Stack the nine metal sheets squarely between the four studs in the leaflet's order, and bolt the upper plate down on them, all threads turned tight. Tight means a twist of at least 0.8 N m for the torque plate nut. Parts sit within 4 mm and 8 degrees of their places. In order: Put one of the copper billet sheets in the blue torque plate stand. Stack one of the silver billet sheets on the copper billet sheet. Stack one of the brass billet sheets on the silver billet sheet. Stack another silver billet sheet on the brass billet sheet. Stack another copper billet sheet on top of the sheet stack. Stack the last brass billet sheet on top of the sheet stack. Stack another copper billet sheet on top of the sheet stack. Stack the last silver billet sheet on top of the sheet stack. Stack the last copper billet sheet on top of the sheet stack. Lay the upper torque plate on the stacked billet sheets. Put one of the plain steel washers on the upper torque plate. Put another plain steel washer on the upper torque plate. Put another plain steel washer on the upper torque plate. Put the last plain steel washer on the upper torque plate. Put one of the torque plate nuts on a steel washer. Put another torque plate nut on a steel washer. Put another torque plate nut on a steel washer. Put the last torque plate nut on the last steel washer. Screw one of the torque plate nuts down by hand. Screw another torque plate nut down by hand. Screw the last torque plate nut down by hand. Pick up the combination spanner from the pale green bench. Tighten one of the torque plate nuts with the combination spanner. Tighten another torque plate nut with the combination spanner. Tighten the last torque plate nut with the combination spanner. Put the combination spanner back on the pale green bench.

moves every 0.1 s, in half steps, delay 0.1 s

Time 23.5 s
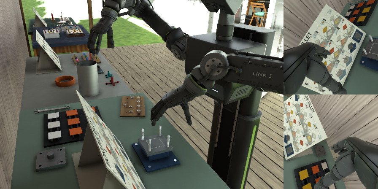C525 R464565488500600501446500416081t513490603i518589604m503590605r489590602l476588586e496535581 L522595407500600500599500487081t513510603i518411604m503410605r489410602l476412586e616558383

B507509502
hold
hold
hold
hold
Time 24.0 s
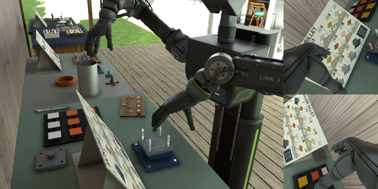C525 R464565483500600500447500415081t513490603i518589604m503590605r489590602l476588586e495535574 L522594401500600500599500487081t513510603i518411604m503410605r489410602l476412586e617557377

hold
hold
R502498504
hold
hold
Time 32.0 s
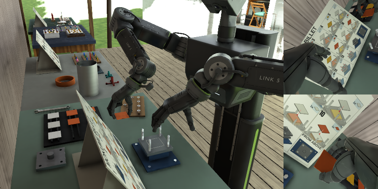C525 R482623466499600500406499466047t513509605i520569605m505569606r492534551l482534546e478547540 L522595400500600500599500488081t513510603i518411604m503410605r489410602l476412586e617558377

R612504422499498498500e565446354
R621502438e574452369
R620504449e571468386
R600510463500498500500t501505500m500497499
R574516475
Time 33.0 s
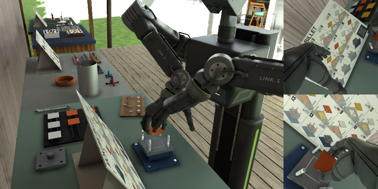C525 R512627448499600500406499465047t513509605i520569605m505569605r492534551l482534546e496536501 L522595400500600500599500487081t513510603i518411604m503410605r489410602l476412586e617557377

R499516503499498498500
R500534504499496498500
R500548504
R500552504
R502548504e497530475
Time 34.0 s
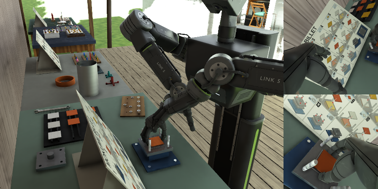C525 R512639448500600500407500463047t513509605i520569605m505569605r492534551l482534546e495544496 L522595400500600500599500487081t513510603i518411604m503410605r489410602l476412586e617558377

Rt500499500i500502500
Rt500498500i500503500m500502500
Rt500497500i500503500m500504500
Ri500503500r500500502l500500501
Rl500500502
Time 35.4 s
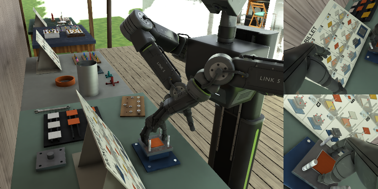C525 R512639448500600500407500463056t512505605i520574605m505573605r492534555l482534549e495544496 L522595400500600500599500487081t513510603i518411604m503410605r489410602l476412586e617558377

R448414517e484446580
R412434525e471460595
R386464535e462482599
R374486551500502500500e455500604
R379494571e449518620
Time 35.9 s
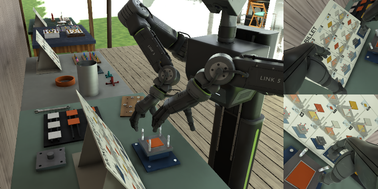C525 R500625451500600500407500463056t512505605i520574605m505573605r492534555l482534549e491535512 L522594400500600500599500487081t513510603i518411604m503410605r489410602l476412586e617558377

R399496597e451528637
R417496613e460532648
R414500610500502500500e464552653
R399506592e467576645
R381514566e471596623
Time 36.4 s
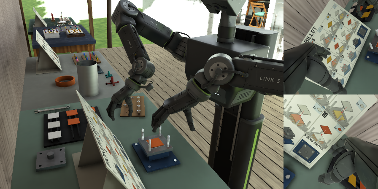C525 R479624469501600499407500464056t512505605i520574605m505573605r492534555l482534549e481540540 L522594401500600500599500487081t513510603i518411604m503410605r489410602l476412586e617558377

R367520546501502502500e477598590
R358522532e484590560
R358520526499504503500e488572536
R356522522
R359524514
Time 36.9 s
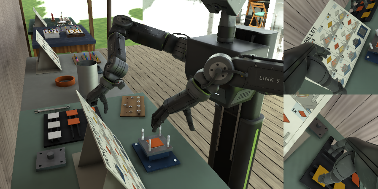C525 R452627479501600500406501465056t512505605i520574605m505573605r492534555l482534549e477558559 L522595401500600500599500488081t513510603i518411604m503410605r489410602l476412586e617558377

R359530501499502503500
R365536483
R370542465e477534412
R382546455e479536397
R410548458e484542408
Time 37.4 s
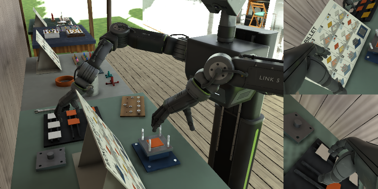C525 R423635479502600500406502466056t512505605i520574605m505574605r492534555l482534549e474566553 L522594401500600500599500488081t513510603i518411604m503410605r489410602l476412586e617558377

R441546468e492538429
R471534480e495530456
hold
hold
hold
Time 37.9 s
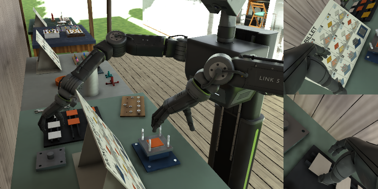C525 R410643473501600500406501466056t512505605i520574605m505574605r492534555l482534549e472572540 L522594401500600500599500487081t513510603i518411604m503410605r489410602l476412586e617558377

hold
hold
hold
R503510503500502500500
R503522503
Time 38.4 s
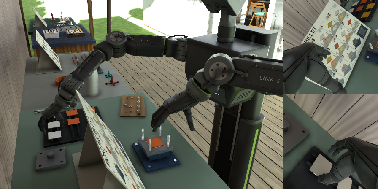C525 R410643472500600500406500466056t512505605i520574605m505574605r492534555l482534549e472572540 L522594401500600500599500487081t513510603i518411604m503410605r489410602l476412586e617557377

R504532505
R503532503
R503522503
R503510501501500502500
hold
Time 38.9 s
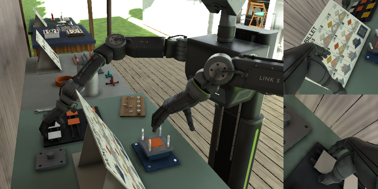C525 R410649473500600500406500467056t512505605i520574605m505574605r492534555l482534549e471575539 L522594401500600500599500487081t513510603i518411604m503410605r489410602l476412586e617557377

hold
hold
Rt500501500i500498500m500497500l501499501
Rt500503500i500495500m500495500
Rm500495500
Rt500503500i500495500m500496500
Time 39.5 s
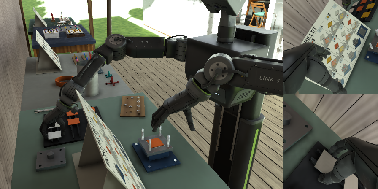C525 R410649473500600500406500467051t512507605i520571605m505570605r492534555l482533550e471575539 L522594401500600500599500487081t513510603i518411604m503410605r489410602l476412586e617557377

Rt500503500m500497500
Rt500499500i500499500m500499500
Rt500503500i500499500m500498500r500500499l500500499
Rr500500498l500500498
Rt500505500i500498500
Rr500500498l500500498
Rr500500498
Rr500500498l500501499
Rl500501499
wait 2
R506478504
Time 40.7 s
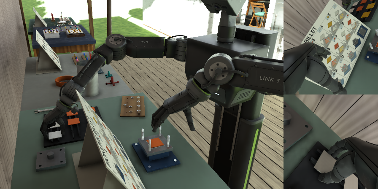C525 R410649473500600500406500467047t512508605i520568606m505568606r492534552l482534546e471575539 L522594401500600500599500487081t513510603i518411604m503410605r489410602l476412586e617557377

R517454508
R542432516
R569420526e509446564
R590418533e515444577
R602420539e521446579
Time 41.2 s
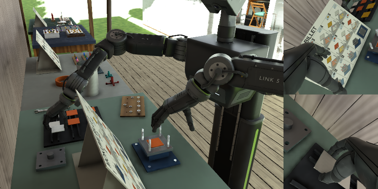C525 R415641475499600500405499467047t512508605i520568606m505568606r492534551l482534546e472569545 L522595401500600500599500487081t513510603i518411604m503410605r489410602l476412586e617557377

R609424540e524452577
R611424540
R611424541501498497500
R611424541
R611424541
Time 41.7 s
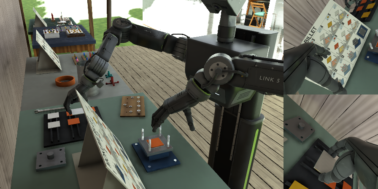C525 R436625482499600500406499467047t512508605i520568606m505568606r492534551l482534546e477560562 L522594401500600500599500487081t513510603i518411604m503410605r489410602l476412586e617558377

R611426540e531476554
R614432529
R616444513
R607472475e500454467
R595502439e486440416
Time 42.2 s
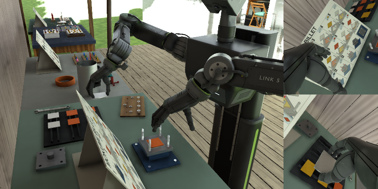C525 R459610489499600499406499467047t512508605i520568606m505568606r492534551l482534546e483556573 L522594401500600500599500487081t513510603i518411604m503410605r489410602l476412586e617558377

R579530409e477440372
R566544395e482444350
R560552391e487462341
R561552393499498498500t501504500m500497499e494478342
R571548397e509478342
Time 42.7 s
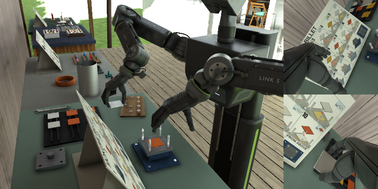C525 R475615472500600501406500467047t512508605i520568606m505568606r492534551l482534546e480544549 L522595400500600500599500487081t513510603i518411604m503410605r489410602l476412586e617558377

R584542404e524480346
R601530418e543470355
R613520435498498501500e551474371
R621510451e556476386
R620506465e566470399
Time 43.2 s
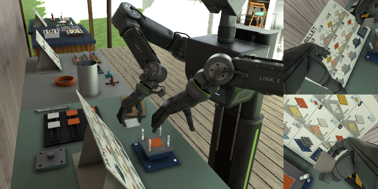C525 R493623453500600501406500466047t513508605i520568606m505568605r492534551l482534546e485539518 L522595400500600500599500487081t513510603i518411604m503410605r489410602l476412586e617557377

R599510477e561478417
R572516485e546492437
R541514492
hold
R505502502
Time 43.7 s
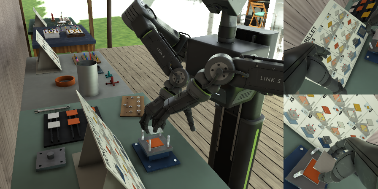C525 R512626447499600500406500465047t513508605i520568606m505567605r492534551l482534546e496536502 L522595400500600500599500487081t513510603i518411604m503410605r489410602l476412586e617558377

hold
hold
hold
R500516504500498500500
R498534505
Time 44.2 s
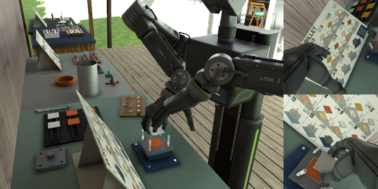C525 R512627447500600500406500465047t513508605i520568606m505567605r492534551l482534546e496536501 L522594400500600500599500487081t513510603i518411604m503410605r489410602l476412586e617558377

R497548508499496498500
R498552505
R498550505498498501500
R500544504t499504500m500498500
R502528504e501518482
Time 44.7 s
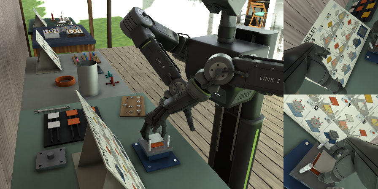C525 R512636448500600500407500464047t513508605i520568606m505568605r492534551l482534546e495542498 L522595400500600500599500487081t513510603i518411604m503410605r489410602l476412586e617558377

R501514502t499503500m500499500e502506490
Rt500501500i500499500m500499500
Rt501499500i500501500m500500499
Rt501499500i500502500m500501500
Rt501498500i500503500m500502500
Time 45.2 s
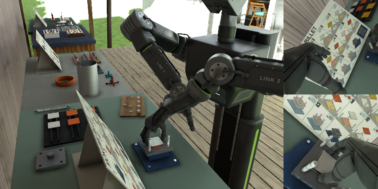C525 R512639448500600500407500464049t513507605i520568606m505568605r492534551l482534546e495544495 L522594400500600500599500487081t513510603i518411604m503410605r489410602l476412586e617557377

Rt500497500i500503500m500503500
Rt500498500i500503500m500503500
Ri500503500m500504500r500500502l500500501
Rt500501500
Rl500500501
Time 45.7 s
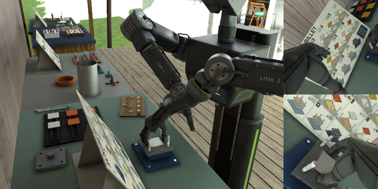C525 R512639448500600500407500464055t513505605i520573606m505573605r492534552l482534547e495544495 L522594400500600500599500487081t513510603i518411604m503410605r489410602l476412586e617557377

Rr500500502l500500501
Rl500500501
Rl500500501
Rt500500499r500500501l500500501
Rl501499502
R502486504
R502462504
R489434509
R470414520
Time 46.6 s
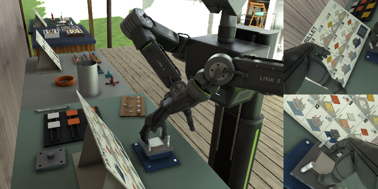C525 R512636448500600500407500464055t513506604i520574606m505574605r492534555l483533550e495543496 L522595400500600500599500487081t513510603i518411604m503410605r489410602l476412586e617557377

R441422540e478446596
R415448559e467464610
R395474574500502500500e460482619
R386486583e459496627
R390486590500504500500e457514641
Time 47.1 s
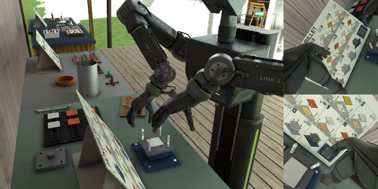C525 R497624457500600499407500464056t513505604i520574606m505574605r492534555l483533550e490534515 L522595400500600500599500487081t513510603i518411604m503410605r489410602l476412586e617557377

R395480597e459530655
R399488597e460554662
R395504592e466576652
R392530580501502502500e468602631
R389554566e471618606
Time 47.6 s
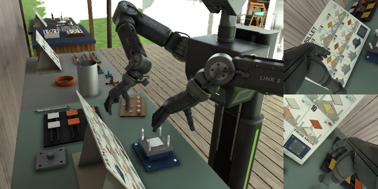C525 R475622476501600499406500465056t513505604i520574606m505574605r492534555l483533550e481541547 L522594401500600500599500487081t513510603i518411604m503410605r489410602l476412586e617558377

R392572552501504502500e477622579
R395582544e484620560
R411580536e491600542
R436572527
R464554517
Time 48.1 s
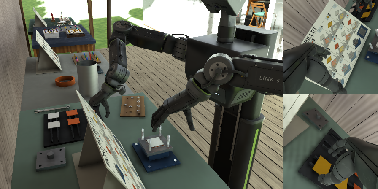C525 R453637486501600500406501466056t513505604i520574606m505574605r492534555l483533550e477564564 L522594401500600500599500487081t513510603i518411604m503410605r489410602l476412586e617558377

R485532507
hold
hold
R502498499500500500500
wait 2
R500512500
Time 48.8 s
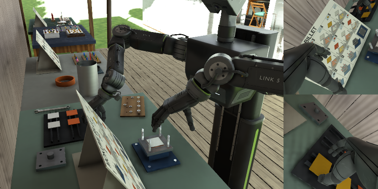C525 R450643487500600500406500467056t513505604i520574606m505574605r492534555l483533550e476569565 L522594401500600500599500487081t513510603i518411604m503410605r489410602l476412586e617557377

R502526499500502500500
R503536501e495526494
R503534501e496532495
R501524502
hold
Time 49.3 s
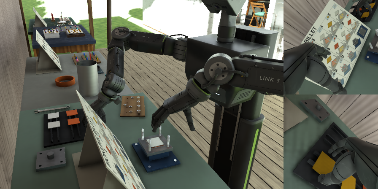C525 R450648487500600500406500467056t513505604i520574606m505574605r492534555l483533550e476573564 L522594401500600500599500487081t513510603i518411604m503410605r489410602l476412586e617557377

hold
hold
R503498501
Rt500507501i500496500m500495500
hold
Ri500496500m500495500
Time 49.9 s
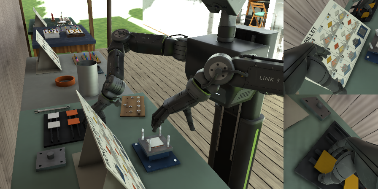C525 R450649487500600500405500467050t513508605i520572606m505571605r492534555l483533550e476574565 L522594401500600500599500487081t513510603i518411604m503410605r489410602l476412586e617557377

Rt499499500i500496500m500499500
Rt500503500i499498500m500498500r500500499l500500499
Rt500504500r500500498l500500498
Rt500506500r500500497
Rl500500498
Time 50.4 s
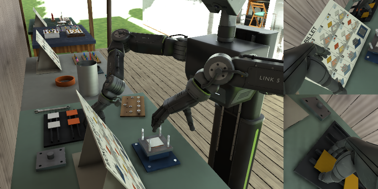C525 R450649487500600500405500467048t513509605i520570606m505570605r492534554l482533549e476574565 L522594401500600500599500487081t513510603i518411604m503410605r489410602l476412586e617557377

Rt500504499r500500498
hold
Rr499501499l500501499
hold
R503496501
R506476499
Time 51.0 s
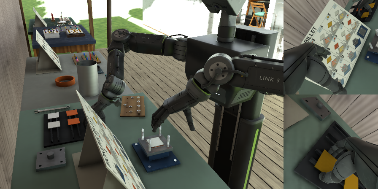C525 R450649487500600500405500467047t513510604i519570606m505570606r491535551l482534547e476574565 L522594401500600500599500487081t513510603i518411604m503410605r489410602l476412586e617557377

R514454496
R536430488
R560416481
R581410474e499460483
R593412468e498442466
